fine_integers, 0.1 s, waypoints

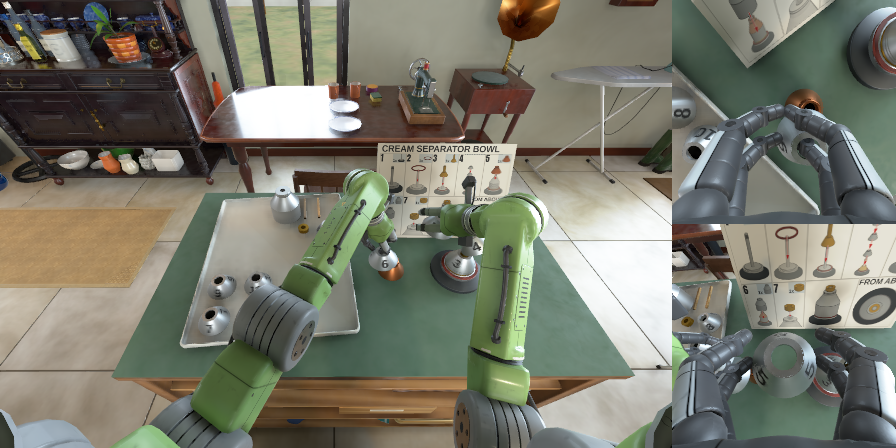R 599 -262 206, 71 9 -70, 4 -100 -9, 70, tips 18 -43 147, 18 43 147, -18 45 147, -18 -46 147. L 611 -123 101, 22 -24 -95, -64 -77 5, 0, tips 18 6 146, 18 -7 146, -18 -9 145, -18 9 145. Base. Camera 115 -2 694, 70 0 -72, 0 -100 0
59926,-26184,20628,-28144,-71,-11656,6984,1842,-4308,14659,1842,4276,14657,-1842,4542,14685,-1842,-4577,14665,61133,-12300,10083,27861,-9941,4316,0,1842,632,14583,1842,-688,14591,-1842,-869,14514,-1842,880,14523,0,0,0

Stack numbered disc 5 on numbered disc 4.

59008,-33929,20610,-27889,120,-11571,6999,1842,-4292,14659,1842,4339,14657,-1842,3042,14585,-1842,-3077,14565,61843,-16220,9398,28135,-10259,4164,0,1842,420,14495,1842,-328,14408,-1842,-737,14463,-1842,727,14476,1,-44,-2
